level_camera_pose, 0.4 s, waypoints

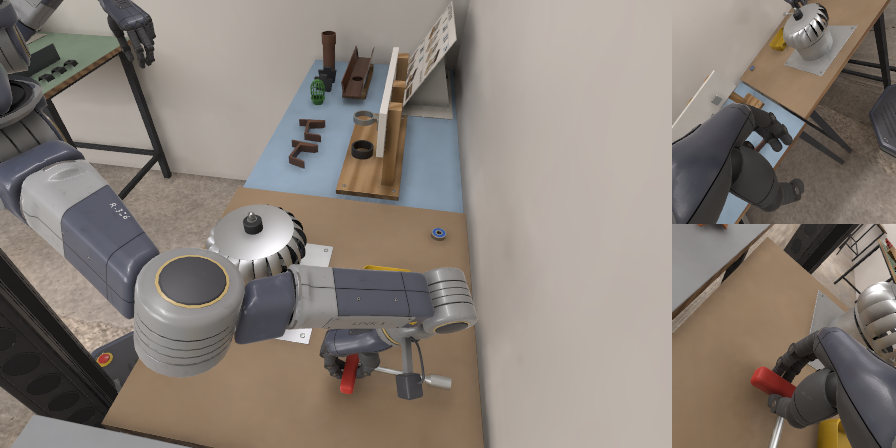R 21 619 307, 0 100 0, -97 0 24, 17, tips 15 29 124, 24 60 126, 7 61 125, -10 43 56, -22 42 51. L -483 374 978, 0 100 0, -81 0 58, 42, tips 15 -18 124, 24 -75 126, 6 -75 125, -10 -40 66, -22 -39 60. Base. Camera 665, 0 69 72, 100 0 0
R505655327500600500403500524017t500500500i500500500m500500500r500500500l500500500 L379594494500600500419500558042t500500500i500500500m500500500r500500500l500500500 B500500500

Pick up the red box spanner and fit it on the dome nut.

R502634336501600500414500550002t502515496i498492497m499493497 Lm501500500l500500499
